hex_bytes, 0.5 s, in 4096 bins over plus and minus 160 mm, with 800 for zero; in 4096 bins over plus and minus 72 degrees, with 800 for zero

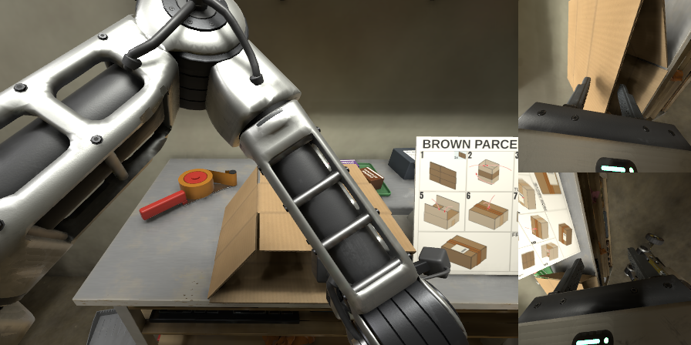R 461 194 90, -3 96 26, 11 26 -96, 80. L 116 308 271, 1 53 85, -1 85 -53, 50. Base. Head 23 32. Camera 1285, 0 53 85, 100 0 0

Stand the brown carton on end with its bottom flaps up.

80080080080080080046280850190B800800800B64800800800800800
